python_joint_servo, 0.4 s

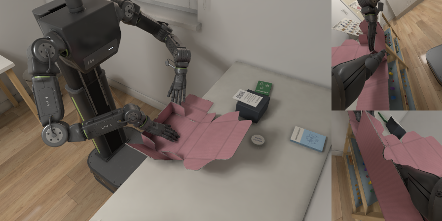R joints 27 33 -60 107 24 -59 27, 443 -48 794, 0 -1 -100, 81 59 -1, 21, tips 47 87 62, 22 116 87, 3 127 88, -15 117 87, -33 103 71. L joints 3 49 -23 119 64 -67 -33, 376 195 836, -2 5 -100, -39 92 6, 22, tips 46 -87 62, 23 -119 83, 4 -125 89, -14 -119 85, -34 -102 73. Torso joints 755. Base. Camera 954 -533 1665, -48 52 -71, 79 61 -9
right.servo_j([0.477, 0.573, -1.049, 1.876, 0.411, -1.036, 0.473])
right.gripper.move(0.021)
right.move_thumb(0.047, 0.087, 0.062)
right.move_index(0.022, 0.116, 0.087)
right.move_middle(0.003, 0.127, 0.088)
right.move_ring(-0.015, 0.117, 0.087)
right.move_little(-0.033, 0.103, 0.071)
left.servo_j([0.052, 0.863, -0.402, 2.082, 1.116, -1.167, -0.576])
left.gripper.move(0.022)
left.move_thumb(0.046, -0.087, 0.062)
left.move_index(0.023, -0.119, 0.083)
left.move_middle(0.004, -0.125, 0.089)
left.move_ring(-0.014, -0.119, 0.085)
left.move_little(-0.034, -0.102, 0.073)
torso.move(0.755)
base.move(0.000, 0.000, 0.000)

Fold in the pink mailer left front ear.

right.servo_j([0.498, 0.554, -1.068, 1.828, 0.465, -1.079, 0.450])
right.gripper.move(0.007)
right.move_index(0.023, 0.113, 0.089)
right.move_middle(0.006, 0.102, 0.105)
right.move_ring(-0.013, 0.117, 0.087)
left.servo_j([-0.015, 0.966, -0.302, 2.034, 1.265, -1.123, -0.702])
left.gripper.move(0.026)
left.move_thumb(0.047, -0.087, 0.062)
left.move_index(0.022, -0.122, 0.080)
left.move_middle(0.004, -0.130, 0.084)
left.move_ring(-0.014, -0.121, 0.082)
left.move_little(-0.033, -0.101, 0.074)
